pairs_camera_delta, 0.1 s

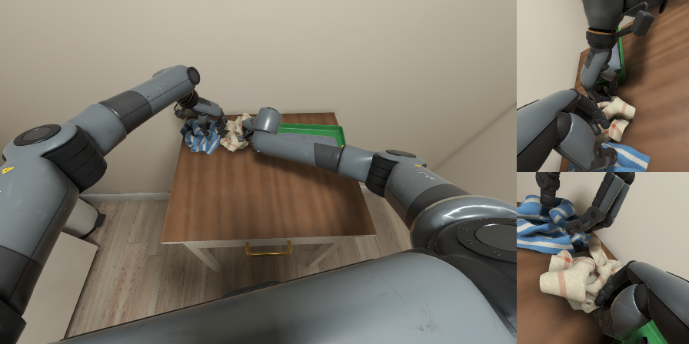R -32 -126 831, -2 52 86, -40 -79 47, 4, tips 18 41 120, 25 59 122, 6 62 123, -14 62 121. L -164 -150 760, -9 59 80, -91 28 -31, 30, tips 17 -23 124, 26 -70 125, 6 -70 125, -15 -70 121. Base. Head -13 56. Camera 1438, 0 -55 -83

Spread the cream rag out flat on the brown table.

R: position x=+0 y=-1 z=+4 rotation rx=-0.2 ry=+0.2 rz=+0.0 grip=-4 thumb thumb_x=+0 thumb_y=+3 thumb_z=+0 index index_x=+0 index_y=-2 index_z=+0 middle middle_x=+0 middle_y=-2 middle_z=+0 ring ring_x=+0 ring_y=-3 ring_z=+0 | L: position x=+0 y=+0 z=+1 thumb thumb_x=+0 thumb_y=+0 thumb_z=+0 index index_x=+0 index_y=+0 index_z=+0 middle middle_x=+0 middle_y=+0 middle_z=+0 ring ring_x=+0 ring_y=+0 ring_z=+0 | base forward=+0 left=+0 turn_left=+0.0
